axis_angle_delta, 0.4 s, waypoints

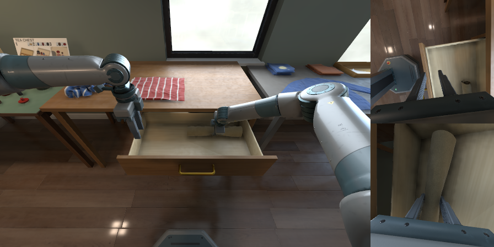R 749 -189 649, 44 0 -90, -90 0 -44, 47. L 516 192 899, 0 0 -100, 100 -1 0, 40. Base. Head 0 45. Camera 138 0 1329, 70 0 -71, 0 -100 0

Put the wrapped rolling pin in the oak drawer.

right position: -0.2 0.0 -0.3; rotation: 0.07 -0.99 0.09 0.1; gripper: 3.7
left position: 0.0 0.0 0.0
head: 0.0 -0.1
